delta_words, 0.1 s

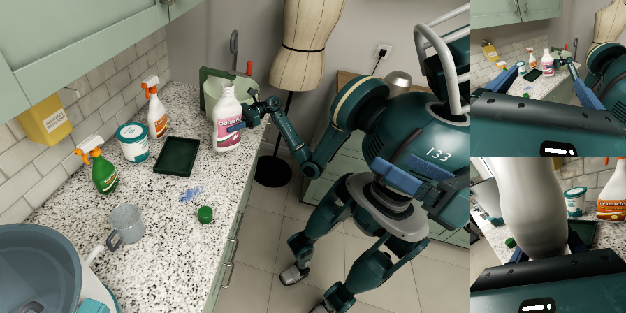R 11 581 769, -86 18 -48, -48 7 88, 61. L 301 287 301, -49 16 86, 85 30 43, 110. Camera 744, 5 69 72, 100 -8 0

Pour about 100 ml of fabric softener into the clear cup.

R left 16 up 13 near 48 tipnear 3 ccw 3 tipright 2 close 10 L right 1
